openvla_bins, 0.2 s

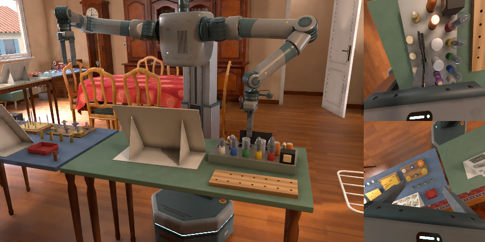R -628 -329 1657, 2 95 30, 64 21 -74, 128. L 322 62 1413, 2 96 29, -37 28 -89, 4. Base. Camera 1394, -2 -96 -29

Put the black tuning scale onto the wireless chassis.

128 128 128 128 128 128 255 128 130 129 128 129 128 0 128 128 128
